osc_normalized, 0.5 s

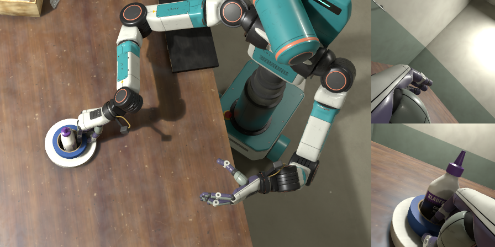R 661 -379 41, 41 2 -91, 59 -77 24, 0, tips 16 36 121, 15 67 123, 7 31 70, -8 28 65, -17 31 57. L 604 54 309, 14 -99 -4, -99 -14 -8, 93, tips 15 10 122, 21 -103 119, 4 -105 123, -13 -106 119, -28 -102 98. Camera 1075 113 1967, -32 -12 -94, -56 83 8

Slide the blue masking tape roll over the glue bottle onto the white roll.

[0.000, 0.000, 0.000, 0.000, 0.000, 0.000, 0.84, -0.001, -0.058, 0.001, 0.000, 0.028, 0.002, 0.001, 0.010, 0.056, 0.001, 0.011, 0.047, -0.003, 0.000, 0.051, 0.000, 0.000, 0.000, 0.000, 0.000, 0.000, -1.00, 0.000, 0.000, 0.000, 0.000, 0.000, 0.000, 0.000, 0.000, 0.000, 0.000, 0.000, 0.000, 0.000, 0.000, 0.000]
